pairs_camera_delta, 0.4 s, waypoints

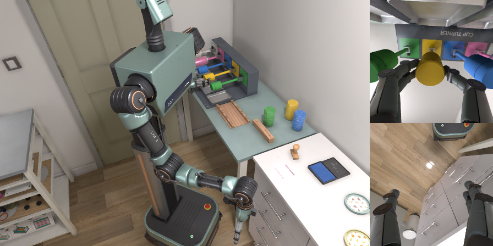R 231 403 1090, 10 74 66, 48 -62 62, 126, tips 0 -75 146, 12 74 147, -12 74 147. L 146 -303 1854, 94 -30 17, -32 -60 73, 42, tips 0 29 144, 12 -30 147, -12 -31 146. Base. Camera 1976, -10 -74 -66

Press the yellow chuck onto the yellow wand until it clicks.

R: position x=+0 y=+0 z=+0 rotation rx=+0.0 ry=+0.0 rz=+0.0 thumb thumb_x=+0 thumb_y=+0 thumb_z=+0 index index_x=+0 index_y=+0 index_z=+0 middle middle_x=+0 middle_y=+0 middle_z=+0 | L: position x=+1 y=+0 z=+0 rotation rx=+0.1 ry=+0.4 rz=+0.3 grip=+6 thumb thumb_x=+0 thumb_y=+4 thumb_z=+0 index index_x=+0 index_y=-3 index_z=+0 middle middle_x=+0 middle_y=-3 middle_z=+0
